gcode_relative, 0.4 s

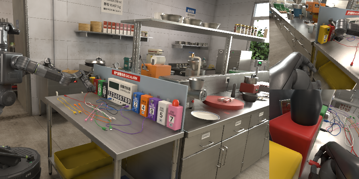R 596 -461 34, 34 -17 -93, -43 -90 0, 0, tips 18 36 106, 19 56 108, 6 45 63, -10 43 56, -22 42 51. L 575 -17 135, -47 -47 -74, -71 70 0, 13, tips 15 -27 124, 15 -66 125, 6 -44 74, -10 -41 66, -21 -39 59. Base. Camera -1034 -1684 526, 88 42 -21, 44 -90 6

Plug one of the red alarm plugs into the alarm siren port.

T1 G91 G1 X6.4 Y-2.5 Z0.7 A0.0 B0.2 C-2.6 S0.0
T2 G91 G1 X-0.5 Y0.4 Z0.3 A0.0 B0.0 C0.0 S13.3
